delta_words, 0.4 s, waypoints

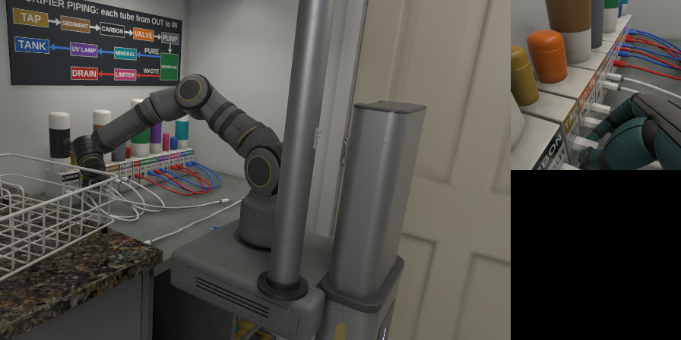R -458 394 1115, -60 75 28, 56 14 82, 1, tips 12 31 104, 13 52 106, 5 38 53. Base. Camera 447, 2 26 97, 100 -9 0

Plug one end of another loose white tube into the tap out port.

R right 2 up 3 away 1 open 5t500498500i500504500m500501499 B500500500
